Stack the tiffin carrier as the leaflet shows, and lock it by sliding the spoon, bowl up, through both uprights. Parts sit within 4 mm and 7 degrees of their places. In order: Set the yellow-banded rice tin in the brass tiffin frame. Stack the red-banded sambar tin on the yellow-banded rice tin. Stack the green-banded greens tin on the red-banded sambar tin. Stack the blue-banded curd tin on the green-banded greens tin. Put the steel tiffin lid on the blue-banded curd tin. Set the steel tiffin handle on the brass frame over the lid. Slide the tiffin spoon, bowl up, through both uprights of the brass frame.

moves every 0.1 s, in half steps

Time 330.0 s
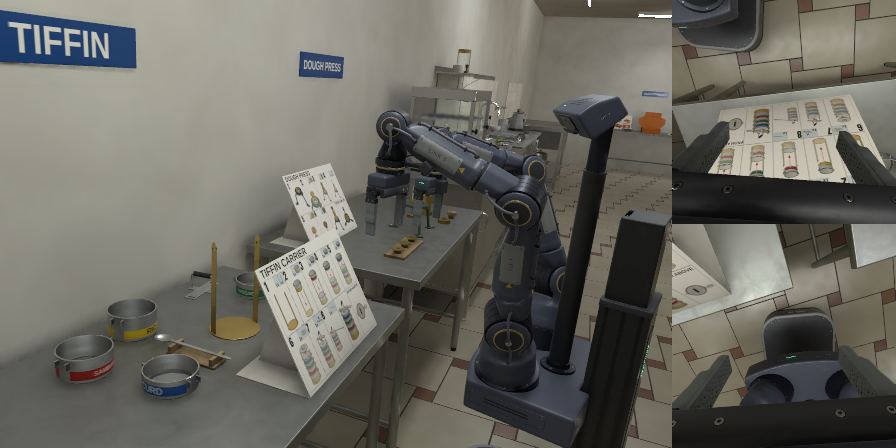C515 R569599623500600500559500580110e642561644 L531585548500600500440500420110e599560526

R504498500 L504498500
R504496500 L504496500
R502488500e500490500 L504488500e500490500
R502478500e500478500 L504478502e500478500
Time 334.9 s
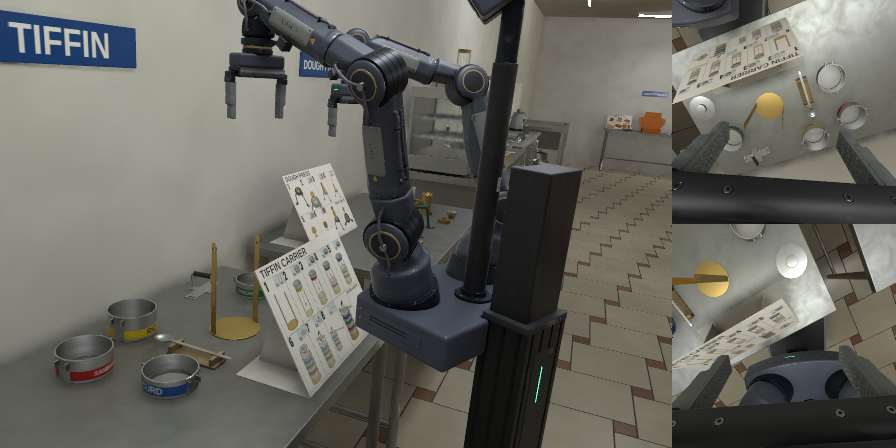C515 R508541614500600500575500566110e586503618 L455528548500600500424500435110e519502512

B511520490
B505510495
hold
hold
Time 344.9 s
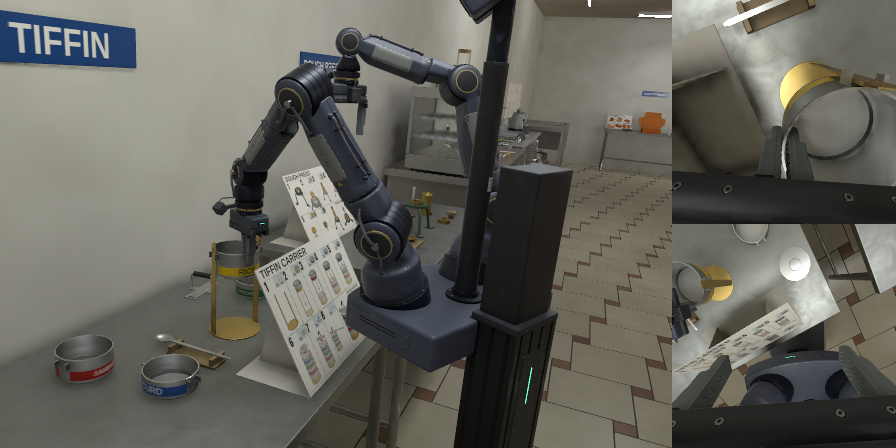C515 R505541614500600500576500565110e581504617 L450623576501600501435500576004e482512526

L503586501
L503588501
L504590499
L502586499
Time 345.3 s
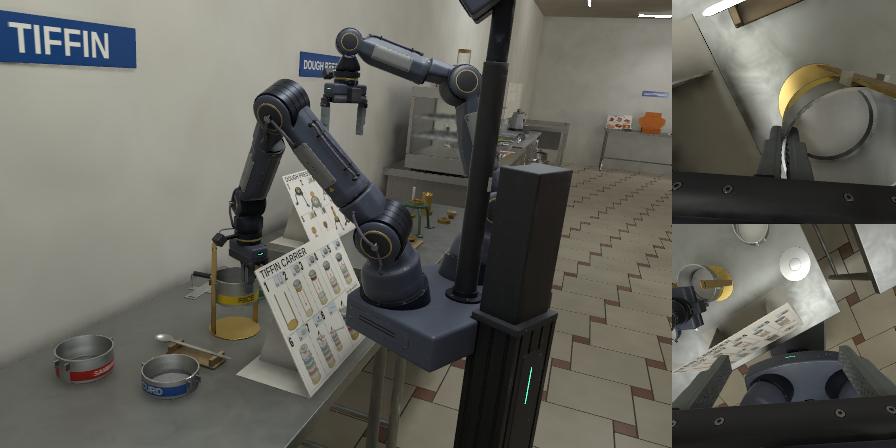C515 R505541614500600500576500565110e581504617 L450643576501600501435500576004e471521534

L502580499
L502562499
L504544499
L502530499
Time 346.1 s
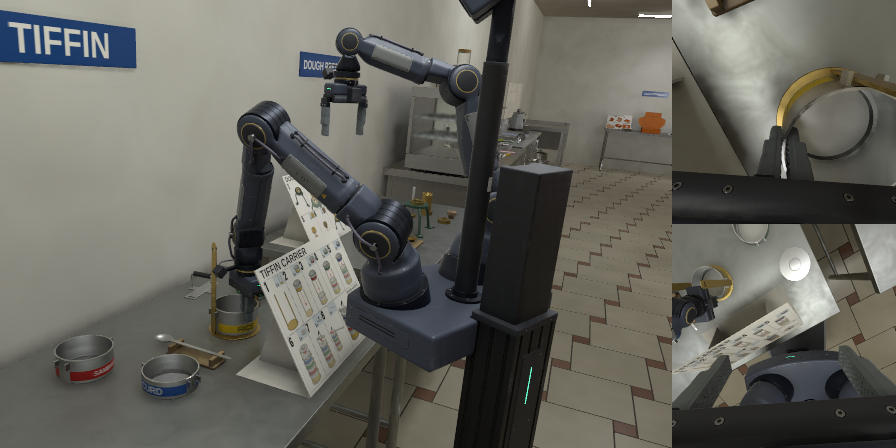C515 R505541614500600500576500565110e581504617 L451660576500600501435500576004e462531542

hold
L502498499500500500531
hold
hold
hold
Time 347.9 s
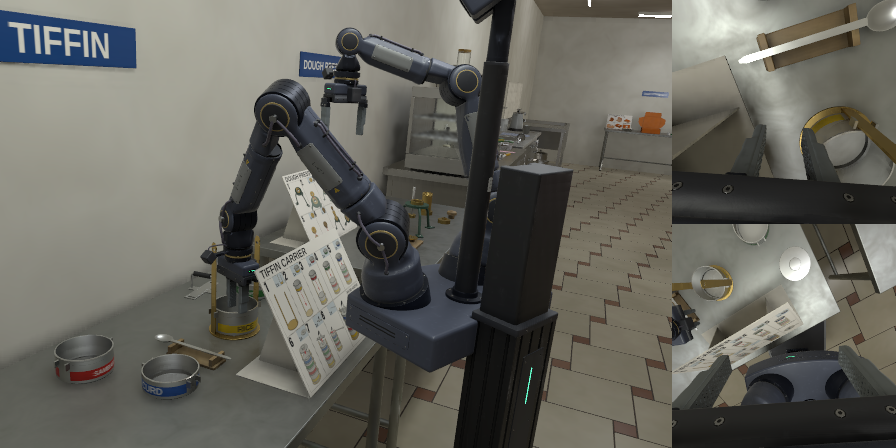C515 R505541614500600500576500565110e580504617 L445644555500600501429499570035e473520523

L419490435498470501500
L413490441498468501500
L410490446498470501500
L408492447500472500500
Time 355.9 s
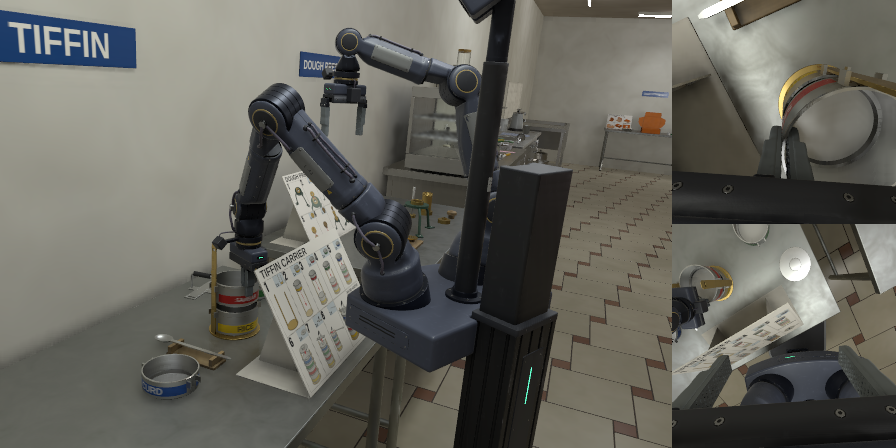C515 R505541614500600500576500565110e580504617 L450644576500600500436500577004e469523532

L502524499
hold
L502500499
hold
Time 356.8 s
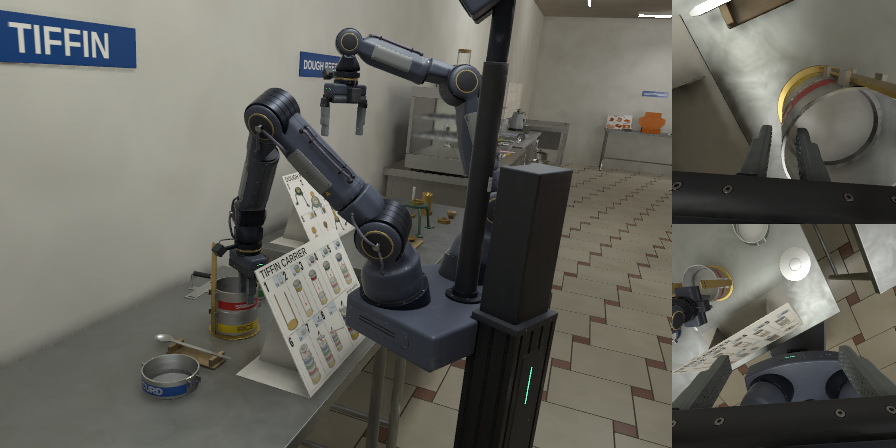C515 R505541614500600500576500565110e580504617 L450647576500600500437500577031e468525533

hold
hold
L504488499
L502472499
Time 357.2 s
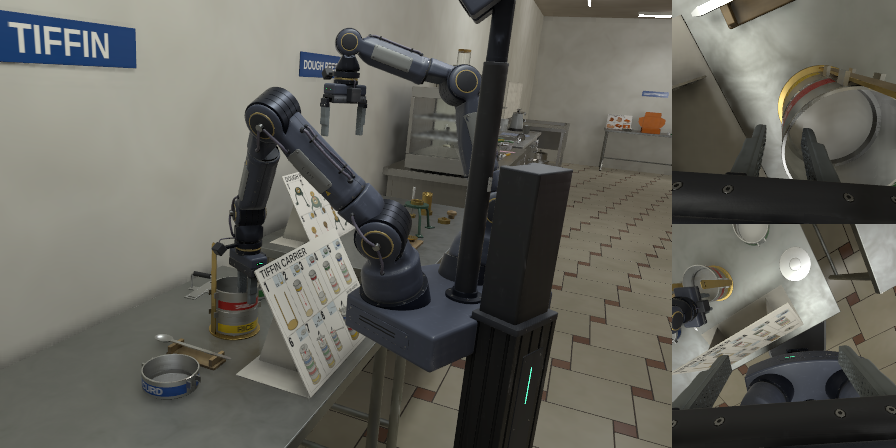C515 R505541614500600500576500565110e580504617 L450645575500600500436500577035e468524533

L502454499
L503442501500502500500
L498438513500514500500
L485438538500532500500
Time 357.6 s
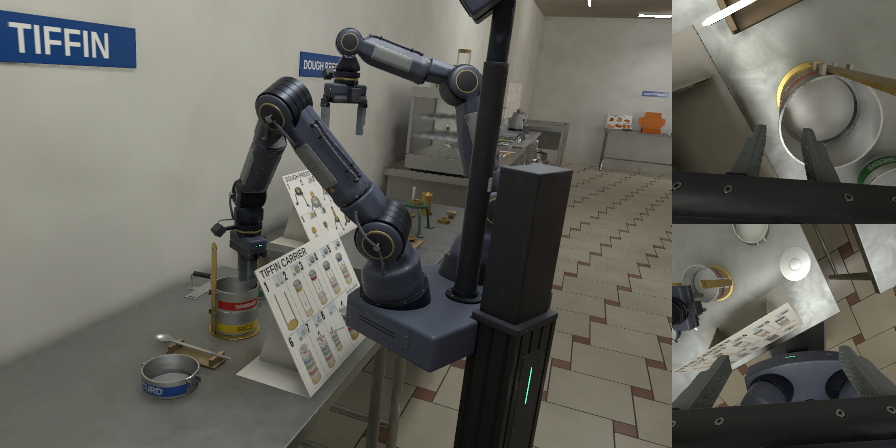C515 R505541614500600500576500565110e580504617 L449633578500600500442500582035e474519529

L472452565500546500500
L465470584500554500500
L464486593500560500500
L466496599500562500500
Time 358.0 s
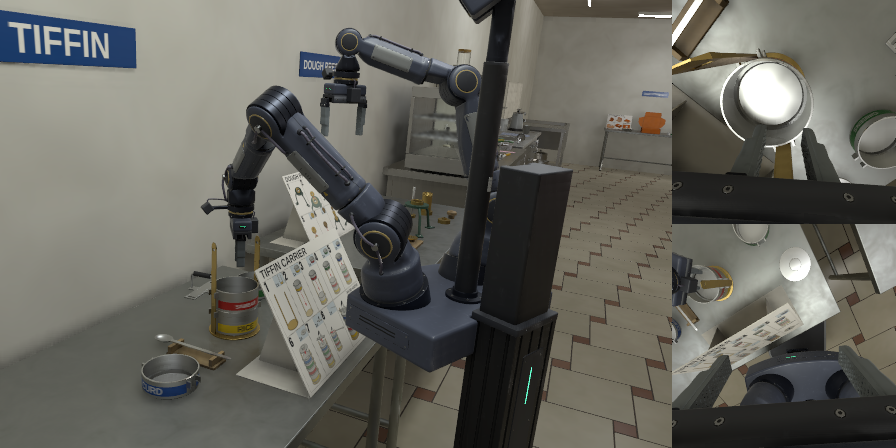C515 R505541614500600500576500565110e580504617 L441628595500600500480500598035e468524535

L473506596500562500500
L485516595501564502500
L497528593501562502500
L506538592501556502500
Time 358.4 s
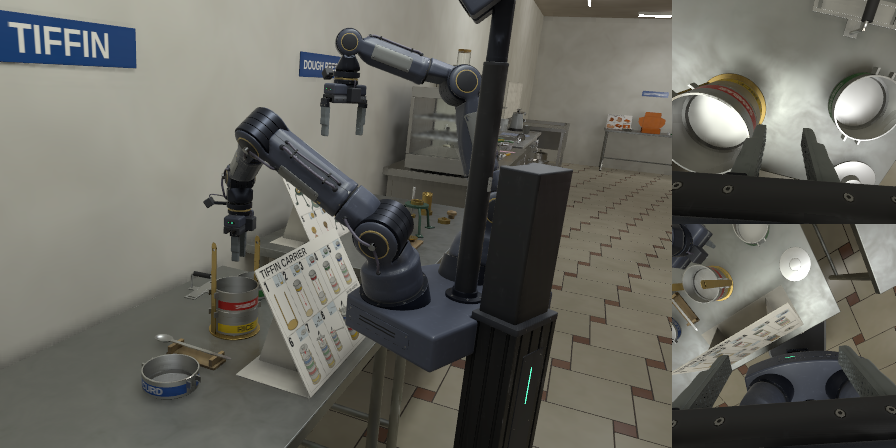C515 R505541614500600500576500565110e581504617 L438633616500600499525501597035e460536548

L511548589503540501500
L511556589503524501500
L509564577501510502500
L507572556
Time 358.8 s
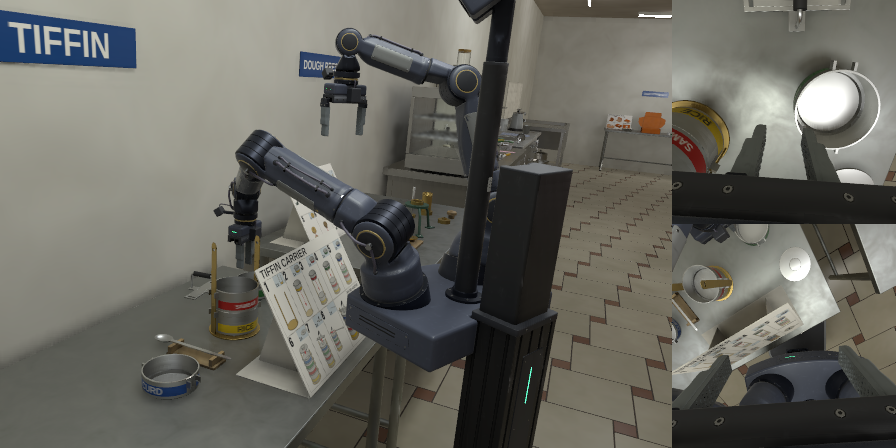C515 R505541614500600500576500565110e581504617 L440646633500600499541500591035e458549564

L506566532
L502548512
L501528504
L502512499
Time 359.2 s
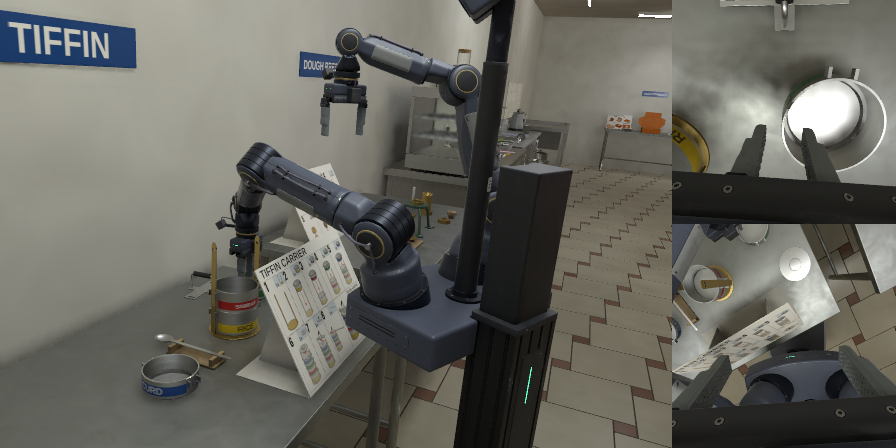C515 R505541614500600500576500565110e581504617 L440655636500600500540500591035e458558570

hold
hold
hold
hold
L502512499
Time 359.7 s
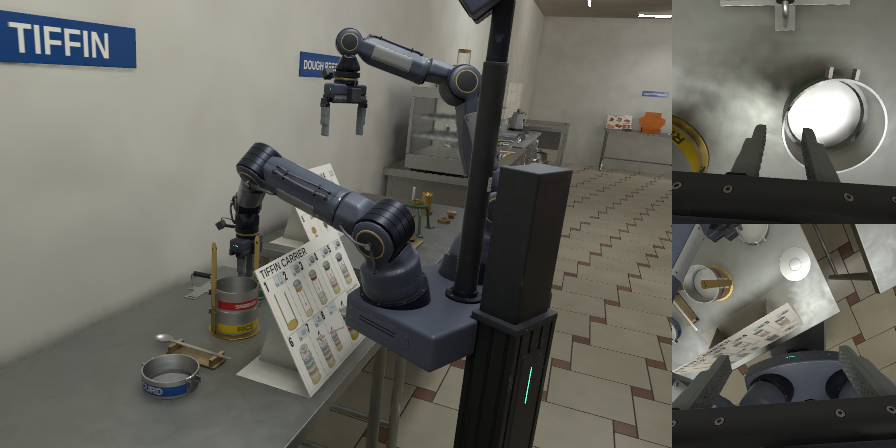C515 R505541614500600500576500565110e581504617 L440655636500600500540500592035e458558570

L502526499
L504538499499500498500
L504540499
L501534497e495528506
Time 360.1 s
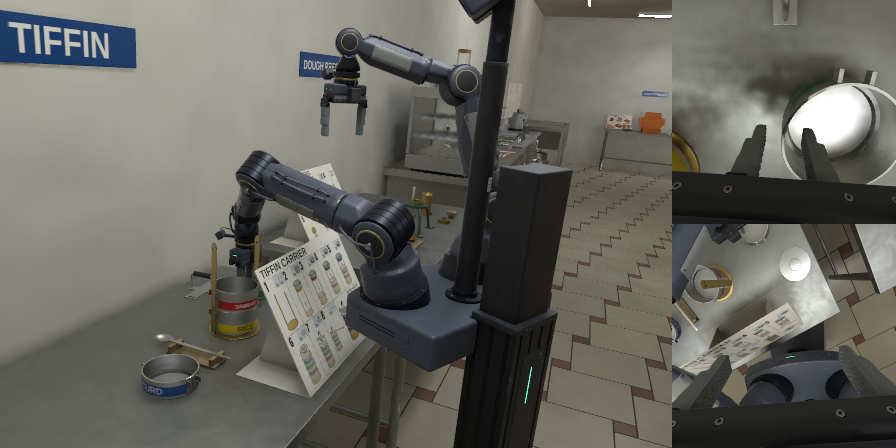C515 R505541614500600500576500565110e581504617 L440664636501600500540500592035e457563572

L502526499e496524499
hold
L502502499
hold
L502498499
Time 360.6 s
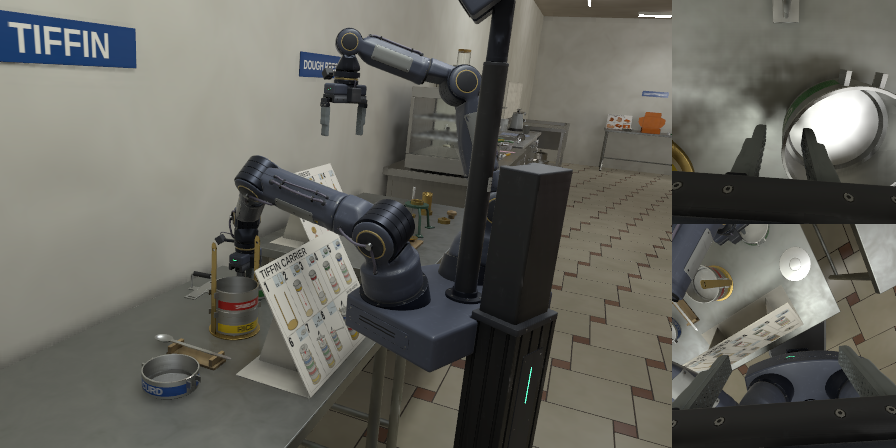C515 R505541614500600500576500565110e581504617 L440666636501600500540500592035e457566572

L502498499500498500464
hold
hold
hold
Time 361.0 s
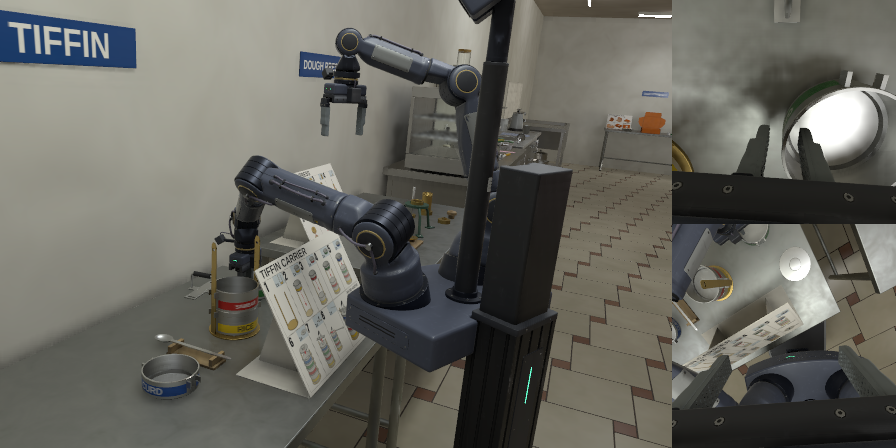C515 R505541614500600500576500565110e581504617 L440666636501600500539500592021e457566572

hold
hold
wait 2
L502496499
L502480499
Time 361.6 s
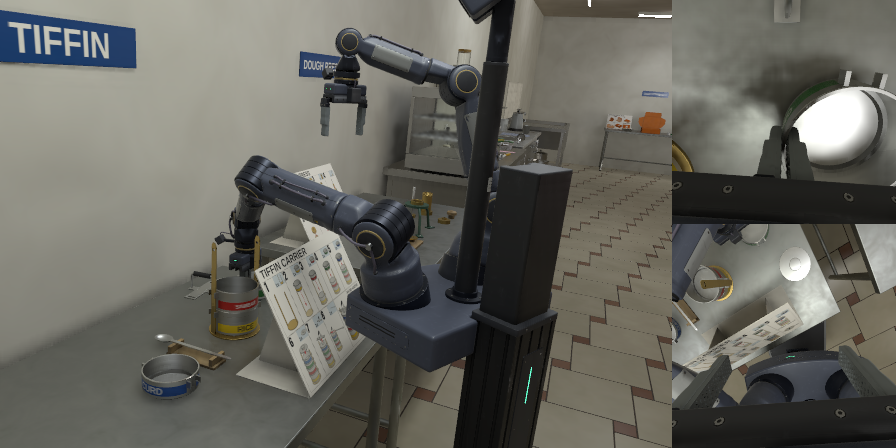C515 R505541614500600500576500565110e581504617 L440666636501600500539500592004e457566572

L502458499
L502430493503492501500
L503410482500484500500
L503400468500476500500
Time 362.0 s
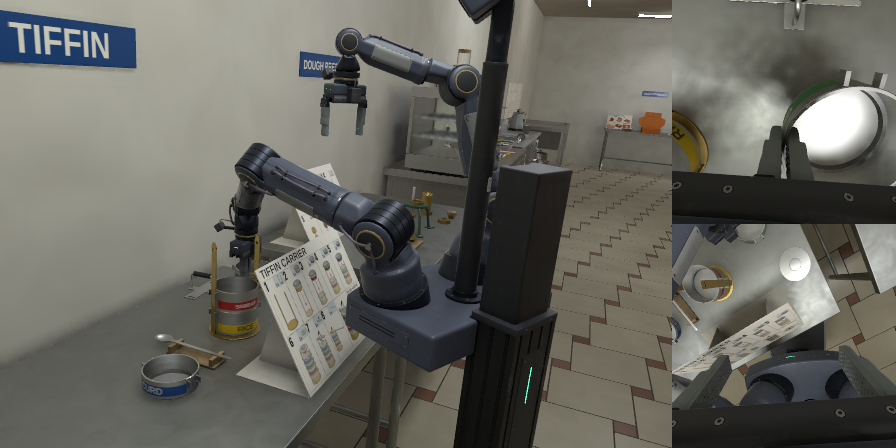C515 R505541614500600500576500565110e581504617 L440653634500600500534500594004e457556568

L502404458500470500500
L499402448500468500500
L500404446499468498500
L501406443499468498500
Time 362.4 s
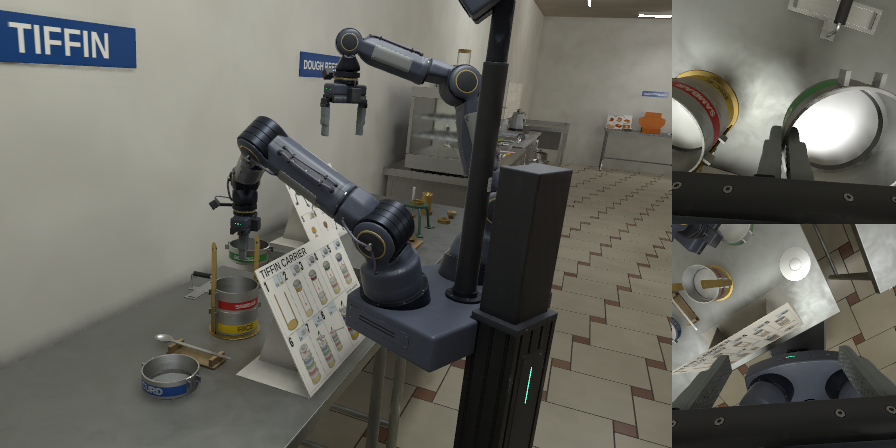C515 R505541614500600500576500565110e581504617 L440633624500600500512500599004e461539557

L501410441500466500500
L501412437500466500500
L505414434500466500500
L508414431499466498500
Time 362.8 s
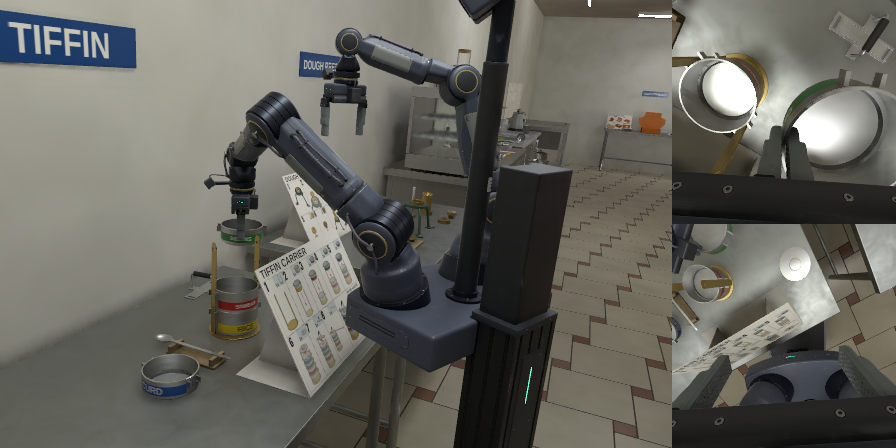C515 R505541614500600500576500565110e580504617 L440614611500600500487500599004e468525544

L508420426499466498500
L513424421500466500500
L520434416500464500500
L530446413500462500500
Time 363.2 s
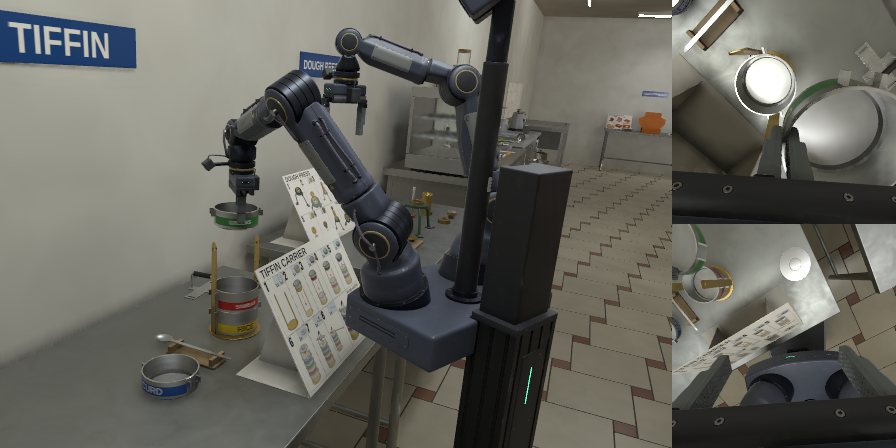C515 R505541614500600500576500565110e580504617 L442599594500600501462499592004e480514530

L538462413500464500500
L539486417500464500500
L534512429499468498500
L522528457499480498500
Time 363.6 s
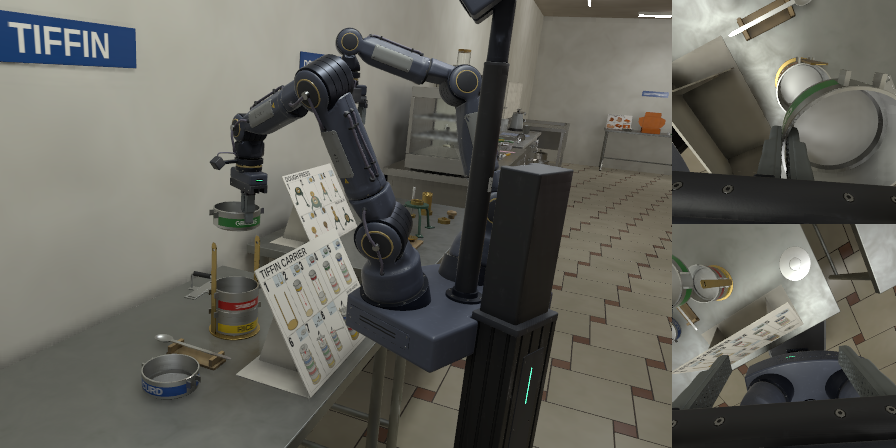C515 R505541614500600500576500565110e580504617 L450596577500600501439500579004e494506520

L510528484500492500500
L502518499
hold
hold
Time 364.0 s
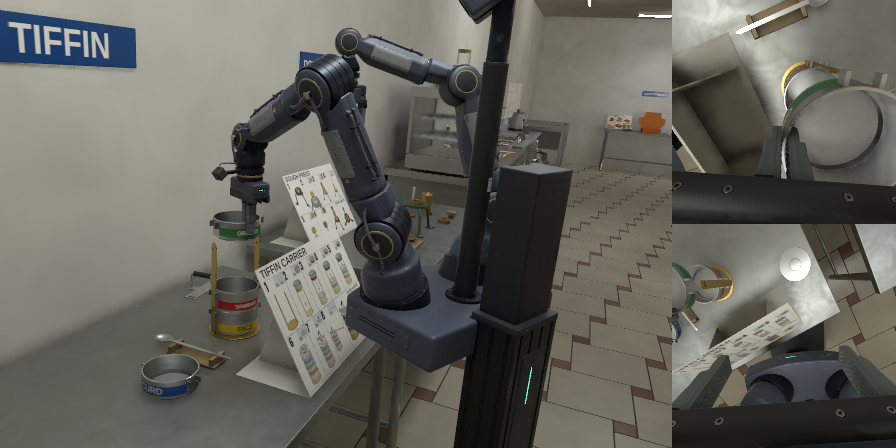C515 R505541614500600500576500565110e580504617 L450600575501600500436500577004e494507520

hold
L503508501
L503522501
L503538501
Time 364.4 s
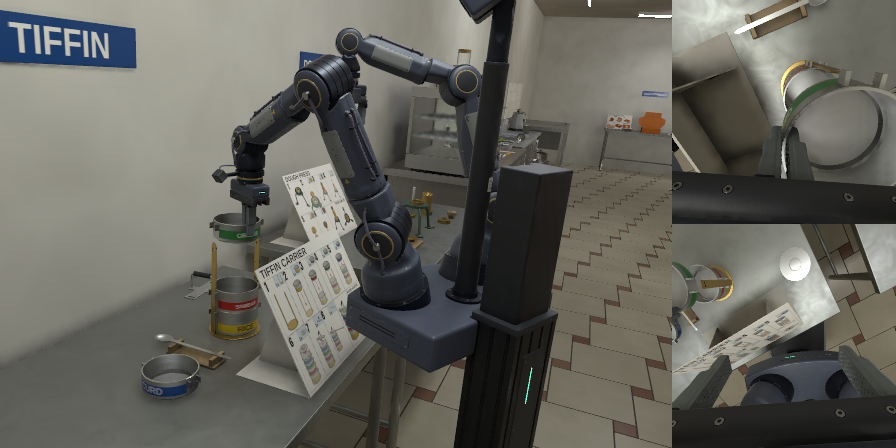C515 R505541614500600500576500565110e580504617 L450603575501600500437500577004e492507520

L503544501
L502548499
L502550499e468516506
L504556499
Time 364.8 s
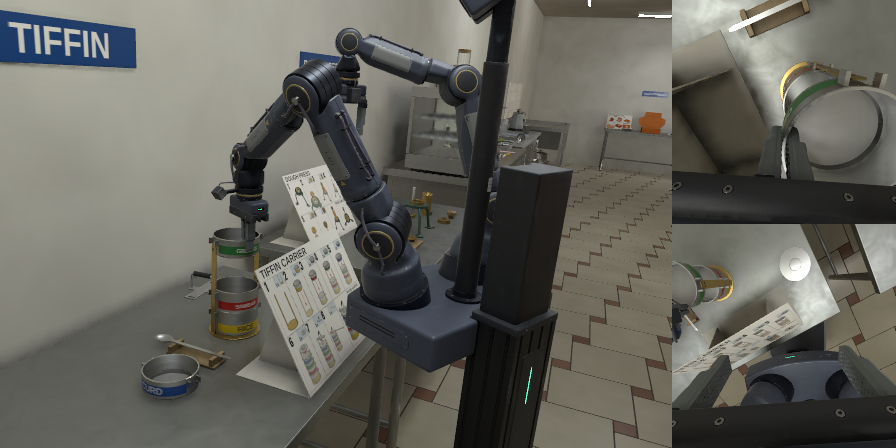C515 R505541614500600500576500565110e580504617 L450613575501600500436500577004e486510522

L504560501
L504568501
L503570501
L502558499503500501500
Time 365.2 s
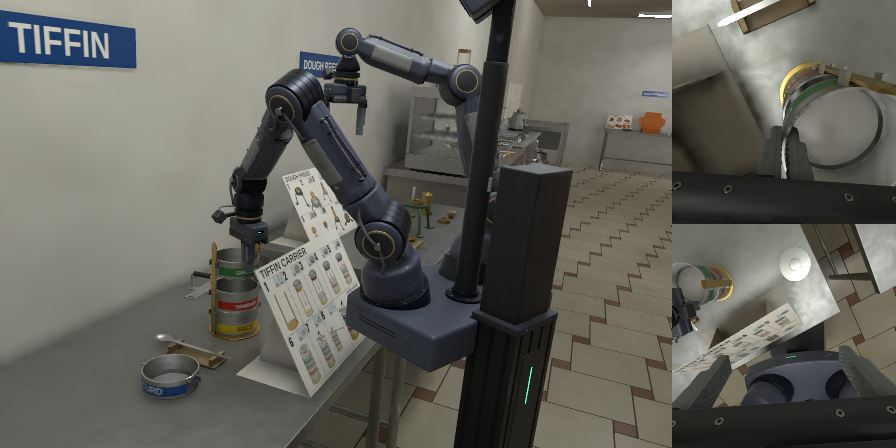C515 R505541614500600500576500565110e580504617 L450628576501600500436500577004e478515526

L504540499
L504524499
L502518499
L503510501
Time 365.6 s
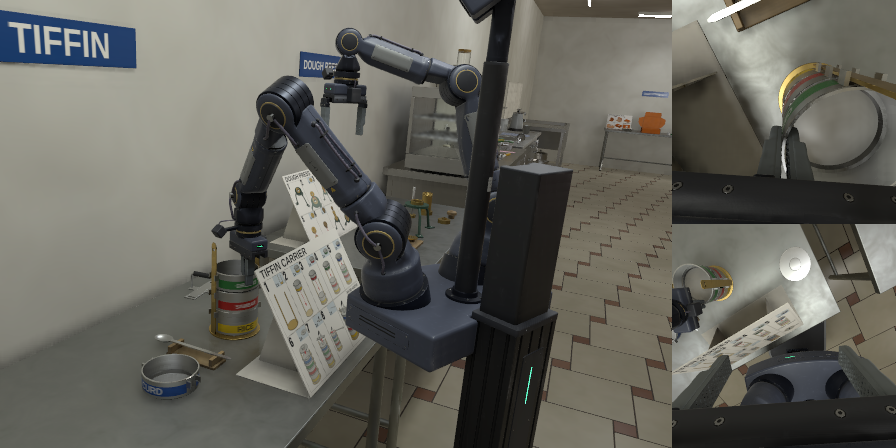C515 R505541614500600500576500565110e580504617 L450635575500600501437499577004e474518528

hold
hold
L502498499
L502498499500500500531
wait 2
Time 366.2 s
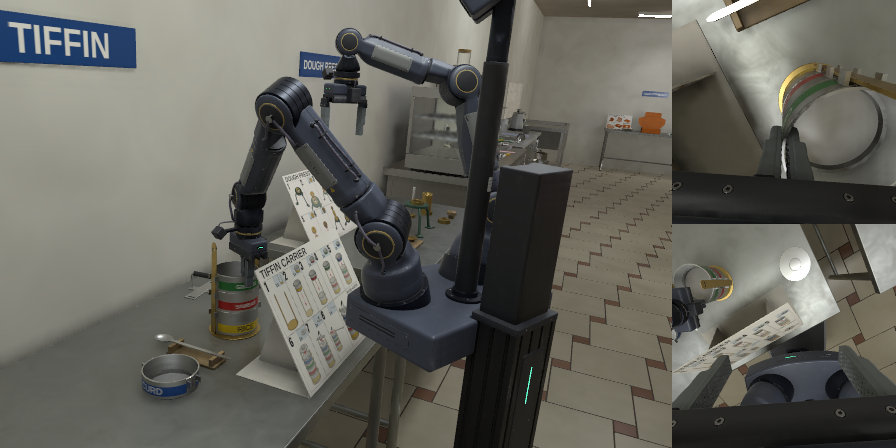C515 R505541614500600500576500565110e580504617 L450636576501600501436500577007e474519528

hold
hold
hold
L502494499
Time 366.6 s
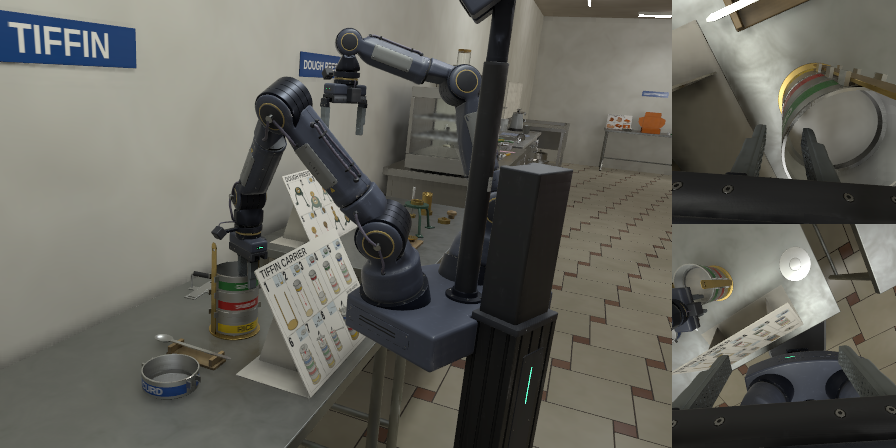C515 R505541614500600500576500565110e580504617 L450636576500600501436499577035e474519528

L502478499
L502458499
L502442499
L500436494500506500500
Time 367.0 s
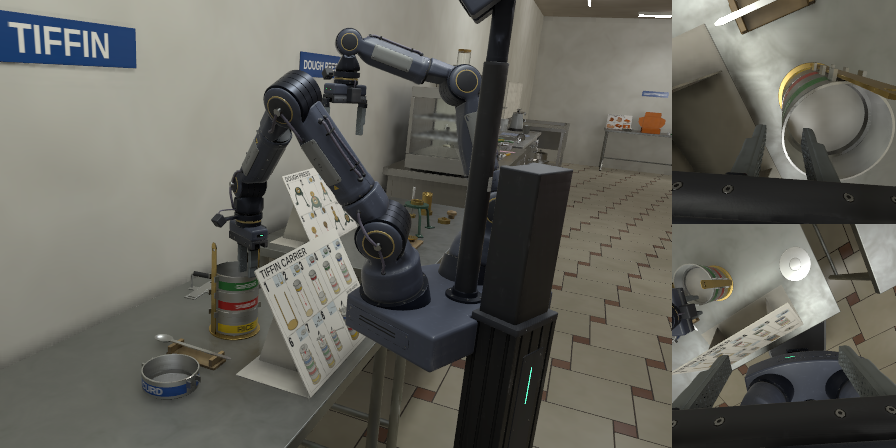C515 R505541614500600500576500565110e580504617 L450626575500600501437499578035e478515526

L483444472500526500500
L463460442500544500500
L453490422498556501500
L452520412498564501500
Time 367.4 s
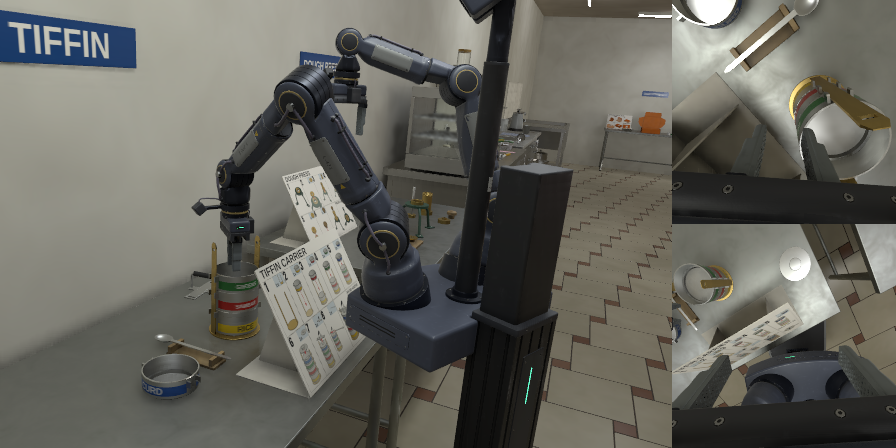C515 R505541614500600500576500565110e580504617 L442621563500600501466500594035e484512519

L454542412500568500500
L461554414500566500500
L465562415498566501500
L468564418499564503500
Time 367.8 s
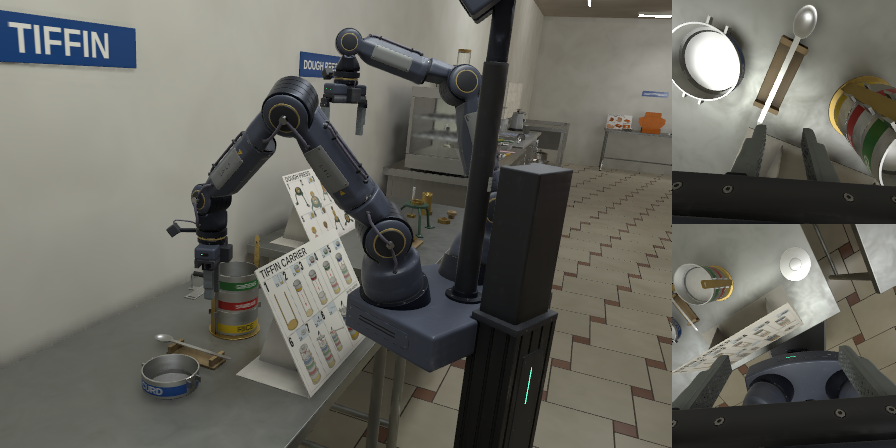C515 R505541614500600500576500565110e580504617 L433633544501600500514500599035e478518513

L468566418501558502500
L468566418501548502500e468552449
L473568433499534503500e468566439
L480572450499522503500e469576434
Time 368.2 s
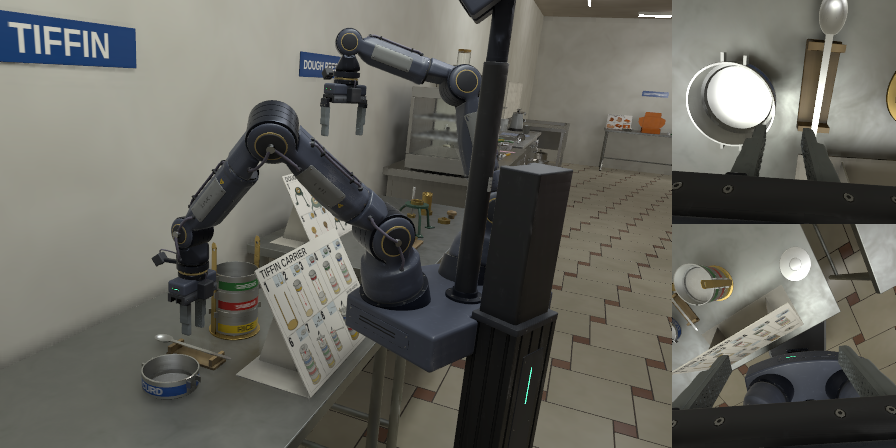C515 R505541614500600500576500565110e580504617 L426648529500600500544500590035e471529502

L490560474500512500500e474562456
L499542490e480538483
L503520501e489516499
hold
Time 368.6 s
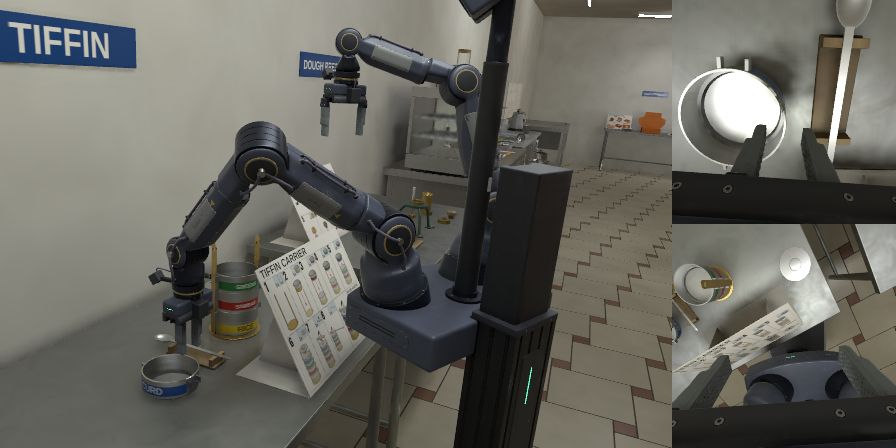C515 R505541614500600500576500565110e581504617 L426657527501600500547500588035e467539496

hold
R504498499
L502500499
L502512499501500502500
L504526499
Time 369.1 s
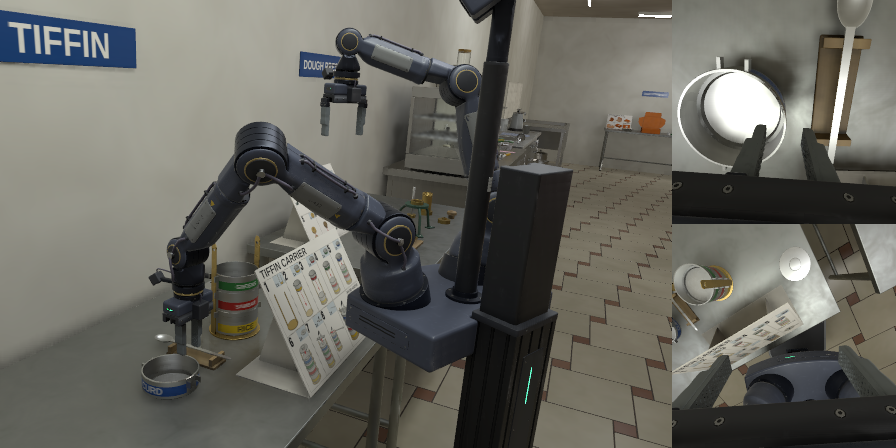C515 R505541614500600500576500565110e581504617 L425658526500600500547500588035e466539496

L504536499
L502540499
L502534499
L502524499
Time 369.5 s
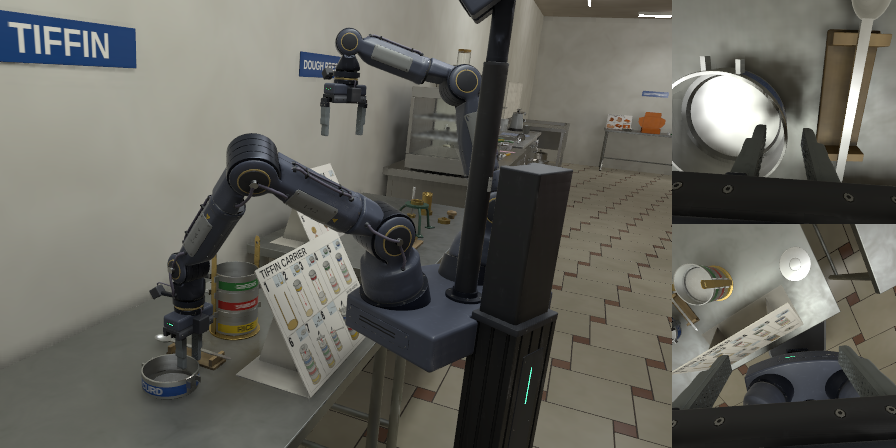C515 R505541614500600500576500565110e581504617 L426666526500600500547500588035e463545497

L502512499
hold
L503498501
hold
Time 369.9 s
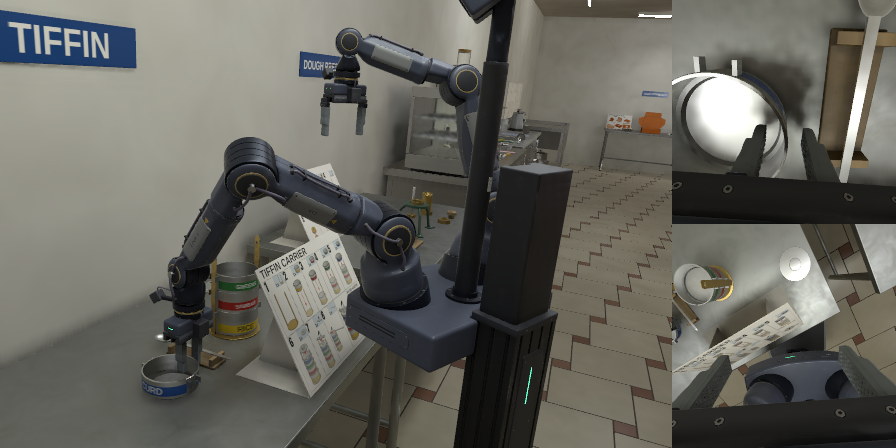C515 R505541614500600500576500565110e581504617 L426668526500600500547500588035e462546497

L504498499499500503464
hold
L503498501500500500500
hold
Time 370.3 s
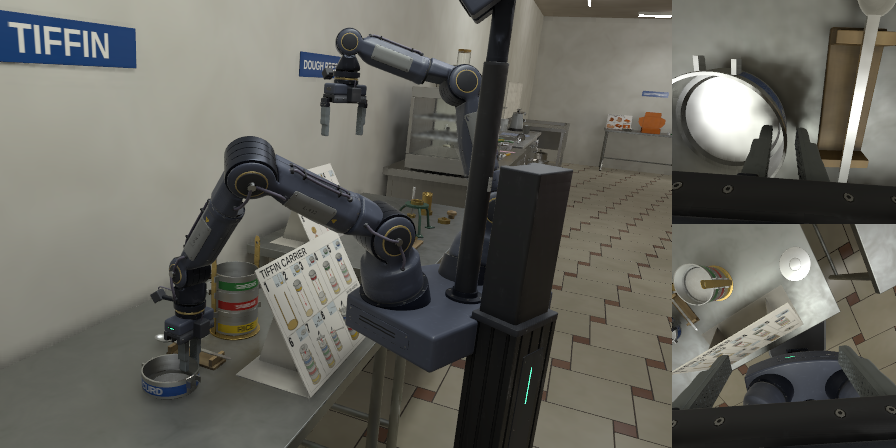C515 R505541614500600500576500565110e581504617 L426668526499600500547500588016e462546497

L502498499
hold
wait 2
L502494499
L502478499
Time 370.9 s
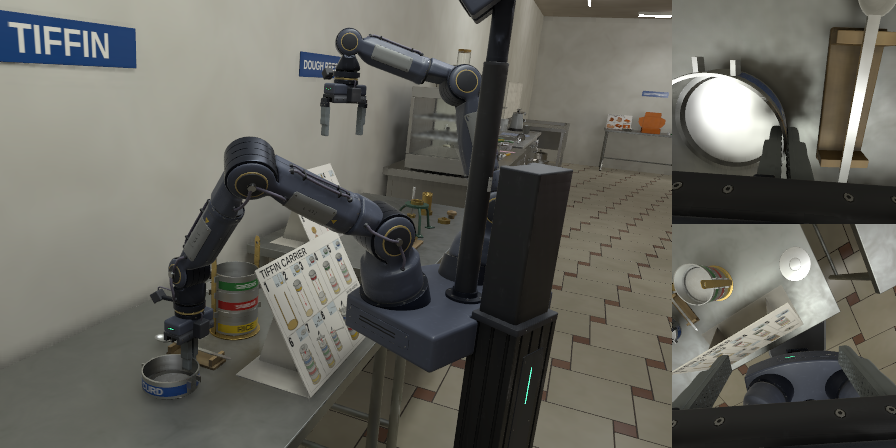C515 R505541614500600500576500565110e581504617 L426668526500600500547500588004e462546497

L503458501
L502432508500492500500
L501416516500482500500
L499406532500472500500
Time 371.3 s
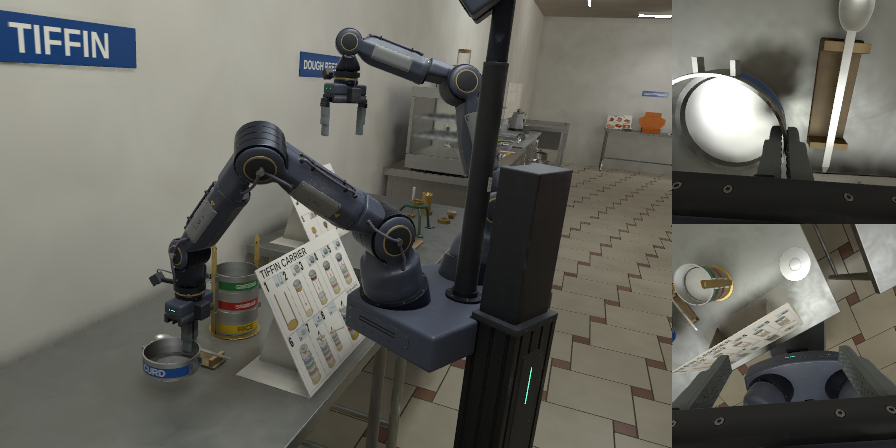C515 R505541614500600500576500565110e581504617 L426655528500600500541500591004e467537498

L500408546500466500500
L499410557500462500500
L498412561500462500500
L498414561500466500500
